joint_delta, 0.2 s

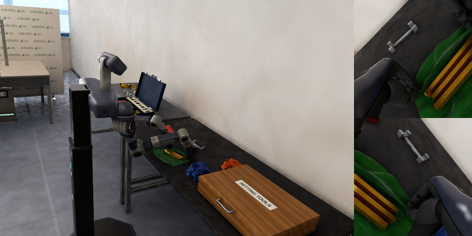R joints -44 41 56 81 -10 -76 -41, 576 -81 866, 0 0 -100, 89 46 0, 0, tips 13 38 125, 18 50 125, 4 49 125, -13 47 122, -28 49 109. L joints 38 45 -83 99 16 -78 53, 513 100 867, 0 0 -100, -100 -1 0, 0, tips 13 -40 125, 18 -52 126, 5 -50 125, -13 -47 122, -28 -49 109. Torso joints 597. Base. Camera -312 -1577 1799, 43 83 -35, 90 -43 8

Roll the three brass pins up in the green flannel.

R499497501501501500499500t504525491i501486494m501494497r500501500l500500500 L501499499498499502499500t503478491i501514495m500505498r500499500l500500500 B500500500
